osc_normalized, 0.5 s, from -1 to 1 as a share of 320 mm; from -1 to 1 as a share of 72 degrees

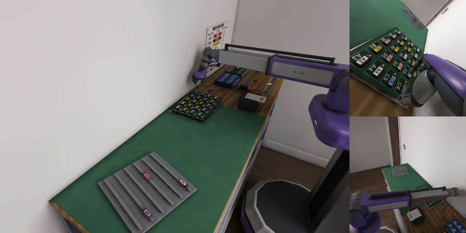R 763 -193 64, 3 1 -100, 19 98 1, 16, tips 16 22 105, 17 73 105, 7 33 77, -8 28 69, -18 31 61. Base. Camera 467 1023 654, 30 -78 -55, -93 -37 2

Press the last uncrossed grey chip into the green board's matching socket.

[-0.072, 0.016, 0.122, 0.000, 0.000, 0.000, 0.11, -0.004, -0.052, 0.048, -0.005, 0.050, 0.051, -0.003, 0.006, 0.017, -0.001, 0.006, 0.015, -0.002, 0.004, 0.017, 0.000, 0.000, 0.000]
